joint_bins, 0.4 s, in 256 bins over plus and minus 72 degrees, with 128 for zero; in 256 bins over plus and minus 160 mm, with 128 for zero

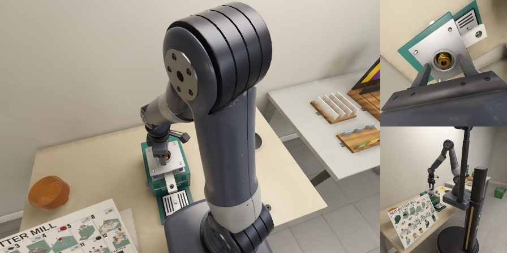R joints -21 26 113 1 40 -55, 371 124 231, 1 1 -100, -97 25 0, 68. Torso joints 592. Base. Head -17 53. Camera 12 132 850, 58 -18 -80, -30 -96 0

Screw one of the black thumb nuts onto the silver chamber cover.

146 128 119 128 138 112 158 128 128 128 128 128 128
